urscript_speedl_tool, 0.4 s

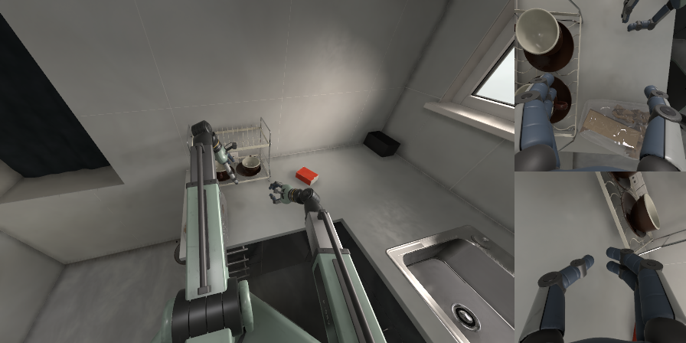R 78 662 594, -53 56 63, 17 -66 73, 17, tips 0 -18 146, 12 17 146, -12 17 147. L -115 535 616, 38 92 13, 26 3 -96, 126, tips 0 75 145, 12 -74 147, -12 -74 147. Camera 745, 0 66 75, 100 0 0

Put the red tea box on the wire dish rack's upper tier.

speedl(in_tool([-0.106, 0.000, -0.124, -0.10, -0.24, -0.30]), a=5) # right
rq_move(219) # right
set_thumb([0.000, 0.000, 0.000]) # right
set_index([0.000, 0.000, 0.000]) # right
set_middle([0.000, 0.000, 0.000]) # right
speedl(in_tool([0.202, 0.014, 0.114, -0.10, 0.03, -0.48]), a=5) # left
rq_move(0) # left
set_thumb([0.000, 0.000, 0.000]) # left
set_index([0.000, 0.000, 0.000]) # left
set_middle([0.000, 0.000, 0.000]) # left
